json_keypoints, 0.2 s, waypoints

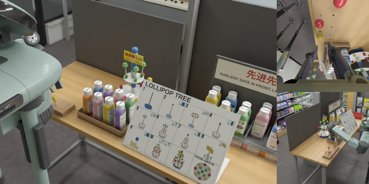R 521 173 137, -3 -50 -87, 100 -6 0, 31. Base. Camera -383 -745 946, 74 39 -55, 49 -87 4
{"arm": {"points": [524.0, 233.0, 241.3, 495.3, 174.9, 137.1, 546.1, 172.1, 137.1]}, "base": [0.0, 0.0, 0.000]}

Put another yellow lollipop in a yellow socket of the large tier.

{"arm": {"points": [518.1, 244.2, 224.0, 489.2, 186.3, 119.8, 540.0, 183.4, 119.8]}, "base": [-0.1, 0.0, 0.000]}
